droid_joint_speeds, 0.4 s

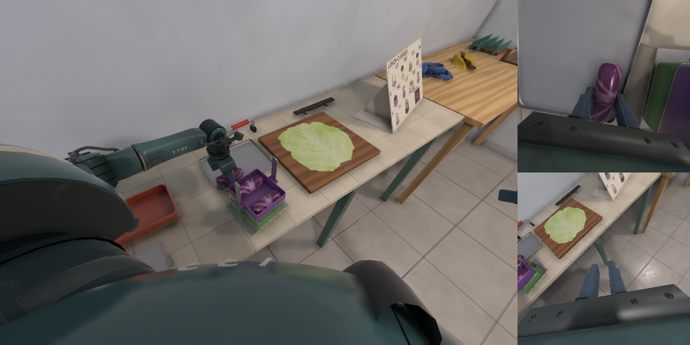R joints 35 70 -29 124 -117 64 24, 490 -274 303, 65 27 -71, 38 -93 0, 18. L joints 35 49 -48 80 -120 74 -10, 489 352 26, 11 -6 -99, -51 -86 0, 39. Torso joints 444. Base. Head 27 49. Camera 99 35 609, 59 29 -75, 45 -89 0

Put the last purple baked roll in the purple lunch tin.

[0.00, 0.00, 0.00, 0.00, 0.00, 0.00, 0.00, 0.84, 0.00, 0.00, 0.00, 0.00, 0.00, 0.00, 0.00, 0.69, 0.000, 0.000, 0.000, 0.000, 0.00, 0.00]
